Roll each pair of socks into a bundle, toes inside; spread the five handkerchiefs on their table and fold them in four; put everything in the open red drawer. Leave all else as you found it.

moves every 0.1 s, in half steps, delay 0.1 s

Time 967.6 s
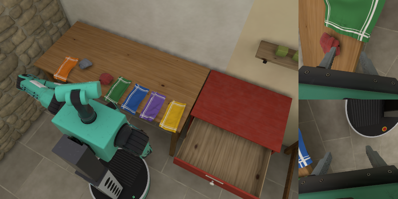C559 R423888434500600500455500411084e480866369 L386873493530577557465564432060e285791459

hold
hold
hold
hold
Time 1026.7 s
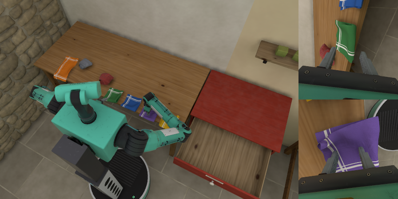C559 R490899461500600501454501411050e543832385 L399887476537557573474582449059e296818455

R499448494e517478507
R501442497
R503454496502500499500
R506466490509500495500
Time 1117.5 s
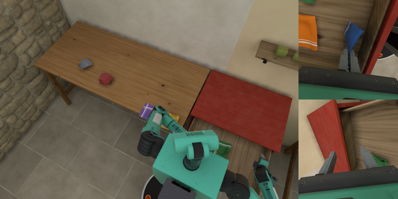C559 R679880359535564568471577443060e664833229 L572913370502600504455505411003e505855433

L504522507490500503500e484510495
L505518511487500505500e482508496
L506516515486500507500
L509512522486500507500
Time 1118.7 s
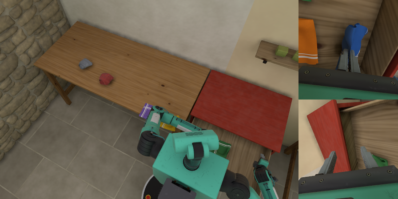C559 R679880359535564568471577443060e664833229 L579925383485594470457467416003e502855433

L508520520482500509500
L504512512
hold
hold
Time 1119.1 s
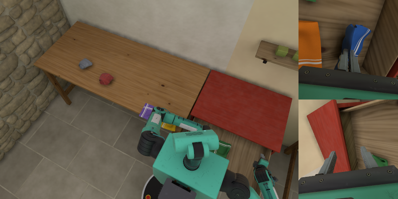C559 R679880359535564568471577443060e664833229 L581929387480590461459456420003e505856431

L498498501500500500500
hold
L498502501
L502512508496500502500
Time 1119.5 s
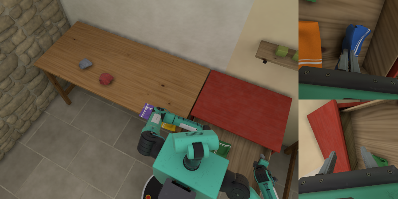C559 R679880359535564568471577443060e664833229 L581929387480590461459456420003e505856431

L505522513493500504500
L507526514493500504500
L506524512493500504500
L505522511494500501500
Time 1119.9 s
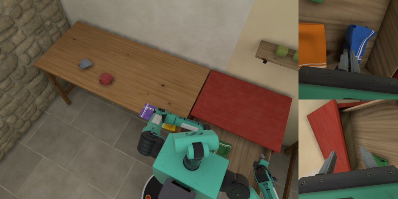C559 R679880359535564568471577443060e664833229 L582933389478588457460452422003e507858430

L503520510496500500500
L502518508498500501500
L501516506
L501508502
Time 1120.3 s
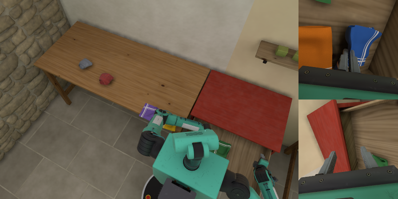C559 R679880359535564568471577443060e664833229 L584938392477586454461449423003e509859428

L500502500500500500500
hold
hold
L496496497500500500506
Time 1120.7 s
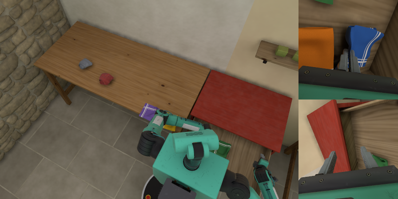C559 R679880359535564568471577443060e664833229 L584939392477586454461448424003e510860427

L495494496500500500513
L495494494
L495496494500500500508
L494496492
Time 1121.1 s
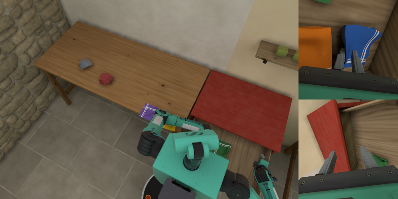C559 R679880359535564568471577443060e664833229 L583938391477586454461448424024e509860427

L495494494
L501494502
L505494509
L506494512
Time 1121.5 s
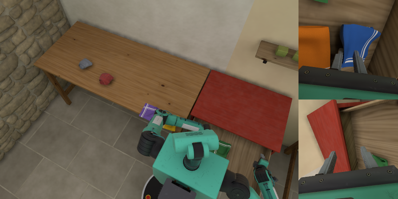C559 R679880359535564568471577443060e664833229 L583937391476586454461448424024e509860428

L505492513
L505488513
L504486512
L505484509e505488509
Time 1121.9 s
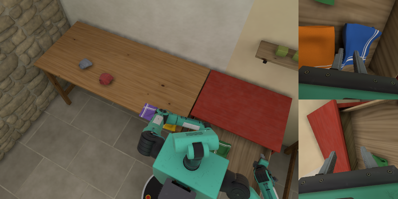C559 R679880359535564568471577443060e664833229 L585935394476586454461448424024e510859428

L503484510e505486511
L503484510
L502480508502500499506
L495466496511500495500
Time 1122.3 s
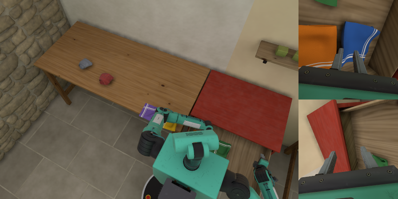C559 R679880359535564568471577443060e664833229 L586932396477586454461448424024e511856430

L490454485518500491507
L487448480520500487500
L487446480520500487505
L486446480521500489500
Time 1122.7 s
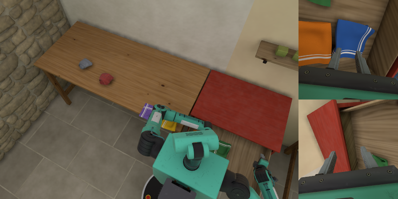C559 R679880359535564568471577443060e664833229 L584922393483592466458462418040e506853434

L488450481520500490500
L491468487512500494500
hold
hold
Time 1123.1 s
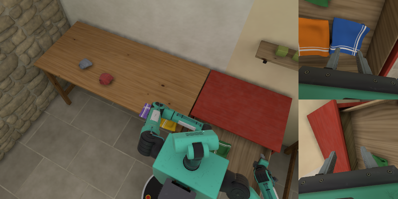C559 R679880359535564568471577443060e664833229 L583914390489597477456475414040e503849437

hold
L498464501502500499500
L497428504505500497503
L495414507507500496500
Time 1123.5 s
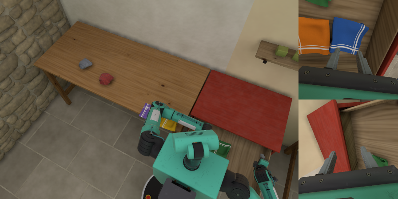C559 R679880359535564568471577443060e664833229 L583911390489597477456475414040e503848438

L492420506507500496500e503458523
L491430509507500496500
L490440512507500496500
L488452513507500496500
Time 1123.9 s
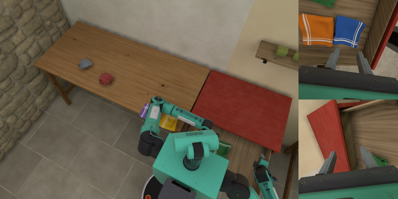C559 R679880359535564568471577443060e664833229 L582892392492598484456482412043e503839443

L489466514507502496504
L486480521507500496500
L481486528507500496504
L474490538505500497500
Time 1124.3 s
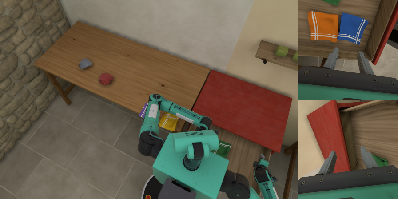C559 R679880359535564568471577443060e664833229 L579886396495599489455488412048e501835445

L468492548505500497500
L462492558507500496500
L456492563507500496500
L451494568507500496500
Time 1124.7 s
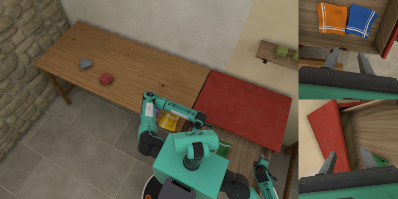C559 R679880359535564568471577443060e664833229 L574884406497600493455493411048e490831447

L447494572507500496504
L443494572505500497500
L439496569505500497500
L440496567507500496500
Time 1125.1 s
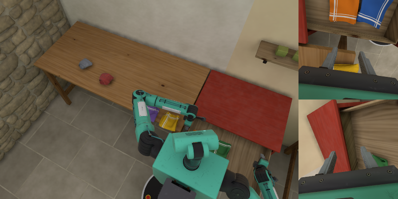C559 R679880359535564568471577443060e664833229 L561883423500600498455498411052e473826448

L438496563508500498503e422470488
L438498554507500496500
L436498546507500496500
L432498539509500495500
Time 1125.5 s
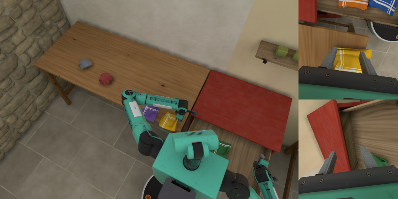C559 R679880359535564568471577443060e664833229 L547883437503600503454504411055e456820444

L429498536512500494500
L423500535512500494500
L419500535512500494500
L416500534512498494500
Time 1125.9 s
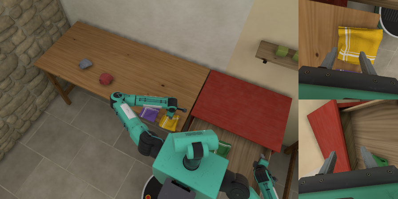C559 R679880359535564568471577443060e664833229 L531883445507599512455514412055e438815437

L419500530512500494500
L449498519
L482498505
hold
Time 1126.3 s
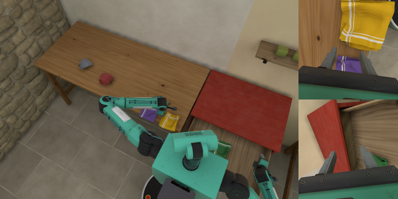C559 R678880359535564568471577443060e664833229 L517883450511598518455521413055e422809426

hold
hold
hold
hold
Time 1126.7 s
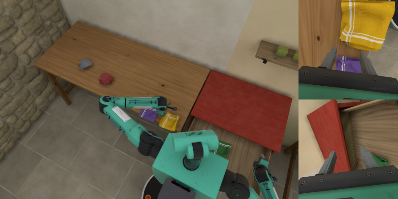C559 R679880359535564568471577443060e664833229 L517883450510598518455521413055e422809426

L500498496
hold
hold
hold
L463498512507498496500
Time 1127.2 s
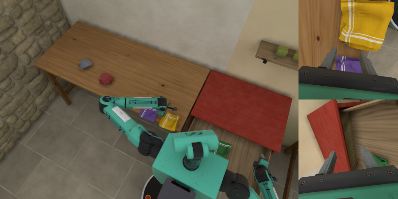C559 R679880359535564568471577443060e664833229 L517883450510598518455521413055e422809426

L429500523512498494500
L414500521512500494500
L420500519512500494503
L431498515514500493500
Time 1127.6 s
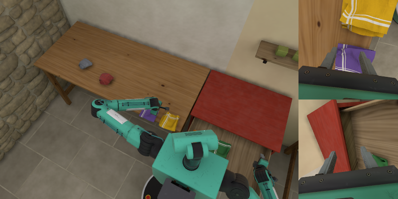C559 R678880359535564568471577443060e664833229 L503883454514596526457530415055e412803416

L442500509512500494500
L454500501512500494500
L463500494514500493500
L472500485518500491500
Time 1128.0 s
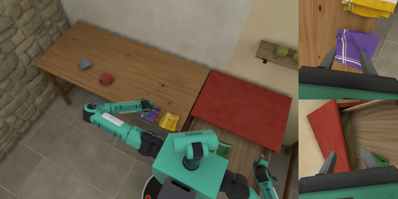C559 R679880359535564568471577443060e664833229 L491883456519592535458540419058e404795404

L475502477521498489500
L475502468525498487500
L471504461525500487500e479476450
L472506458523500488500
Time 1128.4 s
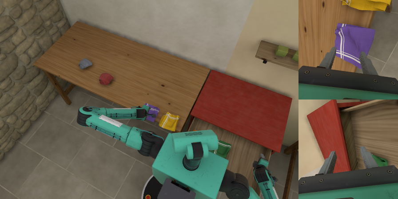C559 R679880359535564568471577443060e664833229 L485884450526583550463556426058e399789394

L472508458525500487500
L473510460525500487500
L477510464525500487503
L485510476525500487500
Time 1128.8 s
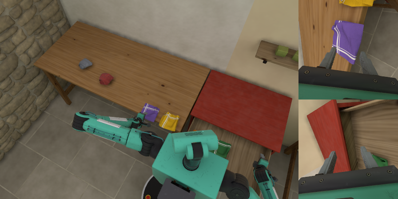C559 R678880359535564568471577443060e664833229 L479886441533570564468572438058e396786385

L493512486523500488500
L497514495521500489500e509516531
L501518502520500490500e517520550
L502522504520500490500e520526557
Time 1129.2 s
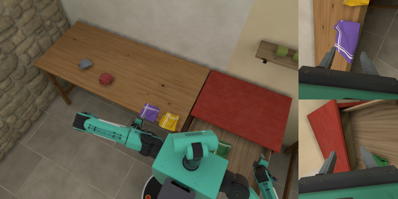C559 R678880359535564568471577443060e664833229 L477889438538557573474582449061e396789386

L502524504520500490500e523532558
L503528505518500491500e528540560
L503530505518500491500e529546557
L505532509518498491500e533552551
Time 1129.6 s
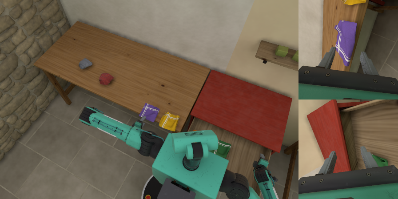C559 R678880359535564568471577443060e664833229 L478896439542541581481591463061e401796399

L505532509516498492500e531554543
L504520503511500495500e518536522
hold
L499498498
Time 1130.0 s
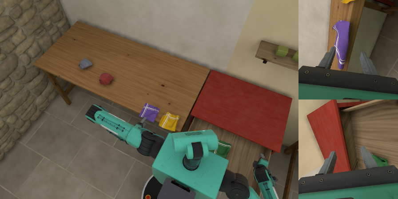C559 R679880359535564568471576442060e664833229 L479901441544531584486595472061e407806407

hold
hold
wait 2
L500498500
hold
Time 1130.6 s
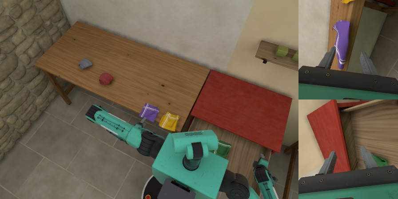C559 R679880359535564568471577443060e664833229 L479901441544531584486595472061e407806407

hold
hold
L505498509
L510496520500500500503
L513494525
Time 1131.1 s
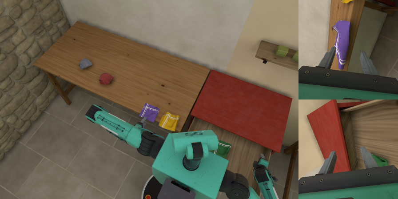C559 R679880359535564568471577443060e664833229 L479901442544531584486595473061e407806407

L513494525
L514494522
L513494520500500500493
L506492512
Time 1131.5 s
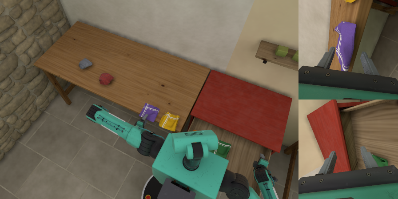C559 R679880359535564568471577443060e664833229 L482900447544531584486595472064e407806408

L501490502500500500489
L498490496
L498488496500500500490
L498488496
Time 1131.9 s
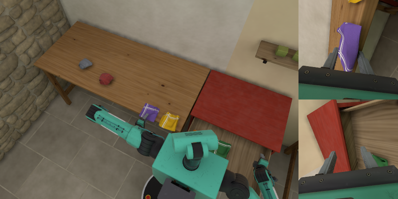C559 R678880359535564568471577443060e664833229 L483899449544531584486595472048e407805408

L498490496502500499491
L498498496
L498504496500500500491
L500506496
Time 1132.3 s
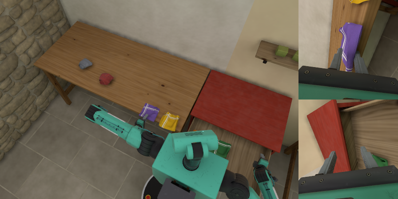C559 R679880359535564568471577443060e664833229 L483897449544531585486595473029e406804407

L500508496500500500490
L500508496
L498508496500500500495
L498508496500500500495
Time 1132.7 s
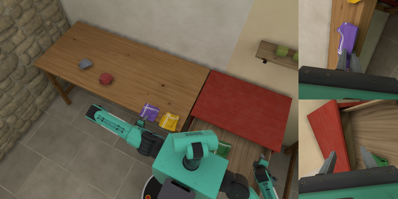C559 R679880359535564568471577443060e664833229 L483899448544531584486595473009e407806408

L498506496
L499504498
hold
L499502498498500501490
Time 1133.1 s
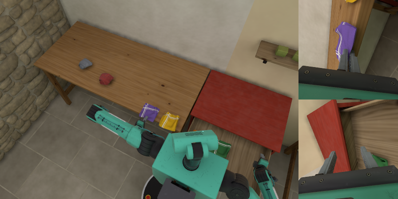C559 R679880359535564568471577443060e664833229 L483901448544530585486595473004e408807408

hold
hold
L500490500491500505500
L501476502482500509500
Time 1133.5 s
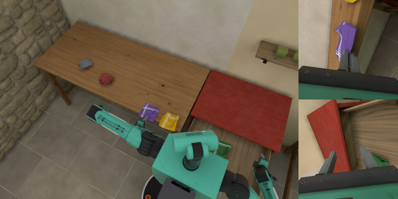C559 R679880359535564568471577443060e664833229 L483900448544530585486595473003e408807408

L503466505480500510500
L503462505480500510500
L504462507480500510500
L505462506480502510500
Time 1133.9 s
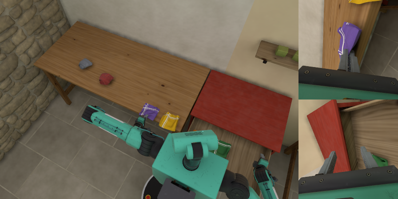C559 R678880359535564568471577443060e664833229 L483895449541543581481590462003e403798402

L506460508480502510500
L506456508479500511500
L506454508477500512500
L509452509477500512500
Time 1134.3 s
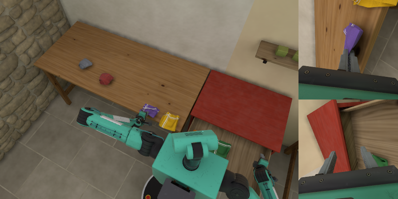C559 R678880359535564568471577443060e664833229 L484886452537560571473580447003e399790394

L509454509479500511500
L511456508479502511500
L512462510477502512500
L514470511477500512500
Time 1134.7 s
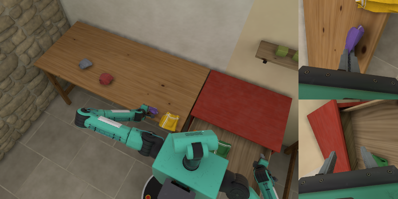C559 R679880359535564568471577443060e664833229 L487875455531573561467568435003e398785390

L522478509480500510500
L533480508486500507500
L548480507489500505500
L563480504489500505500
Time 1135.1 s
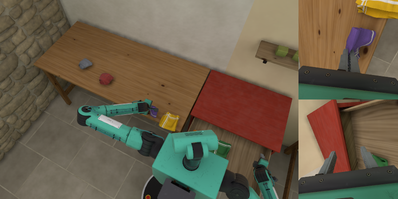C559 R679880359535564568471577443060e664833229 L492870458526583549462556426003e400788396

L576482499490500507500
L586484497490500507500
L591486494489500505500e568558589
L595486487489500505500
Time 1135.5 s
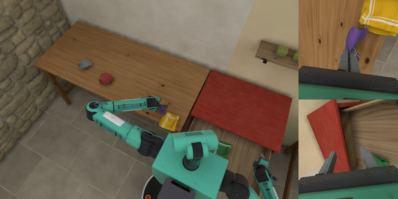C559 R679880359535564568471577443060e664833229 L509866458522588542460548422003e409801411

L596488482489500505500
L594492477489500505500
L587492473489500505500
L582494467491500505500
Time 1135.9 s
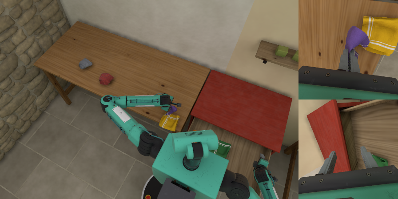C559 R679880359535564568471577443060e664833229 L530864455518592535458539418003e427812430

L576498459493500504500
L571500455
L570500448498500501500
L567500446498500501500
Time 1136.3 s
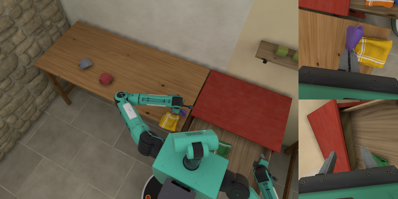C559 R679880359535564568471577443060e664833229 L548864447515594530457533416003e447819441

L543500465
hold
hold
hold
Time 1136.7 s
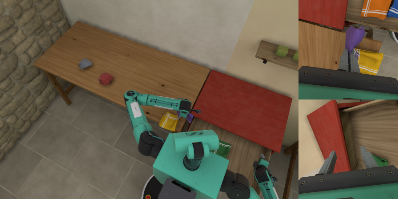C559 R679880359535564568471577443060e664833229 L558864440515595529457533416003e460823445

hold
hold
L530500471498500501500e544506511
L562502441e589518520
